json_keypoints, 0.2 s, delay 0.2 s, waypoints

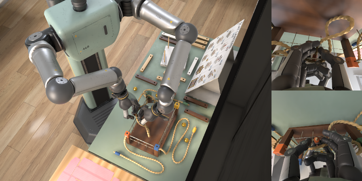R 436 3 102, 30 15 -94, -47 88 -1, 27, tips 0 -23 145, 23 24 147, 0 21 147, -23 -21 97. L 470 23 88, -43 -33 -84, 61 -80 0, 4, tips 0 12 146, 23 -1 142, 0 -9 146, -23 22 98. Base. Camera 1058 -305 1442, -46 25 -85, 55 83 -6
{"right": {"points": [400.4, -15.0, 215.6, 447.0, -17.6, 102.6, 424.9, 23.6, 102.2], "thumb": [0.0, -23.3, 145.1], "index": [23.0, 24.5, 146.7], "middle": [0.0, 21.1, 147.0], "ring": [-23.0, -21.5, 97.2]}, "left": {"points": [521.5, 62.2, 189.1, 477.4, 13.8, 87.9, 463.2, 32.5, 87.9], "thumb": [0.0, 11.8, 145.7], "index": [23.0, -0.6, 141.5], "middle": [0.0, -9.4, 146.0], "ring": [-23.0, 21.6, 97.5]}, "base": [0.0, 0.0, 0.000]}

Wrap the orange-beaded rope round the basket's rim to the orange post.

{"right": {"points": [400.2, -15.4, 215.5, 446.8, -17.8, 102.5, 425.1, 23.7, 102.4], "thumb": [0.0, -23.4, 145.3], "index": [23.0, 24.6, 146.7], "ring": [-23.0, -21.5, 97.6]}, "left": {"points": [521.5, 61.6, 189.1, 476.4, 14.6, 87.8, 464.3, 30.5, 87.8], "thumb": [0.0, 9.3, 144.9], "index": [23.0, -0.4, 141.5], "middle": [0.0, -4.1, 144.0], "ring": [-23.0, 21.6, 98.3]}, "base": [-0.1, -0.2, 0.000]}
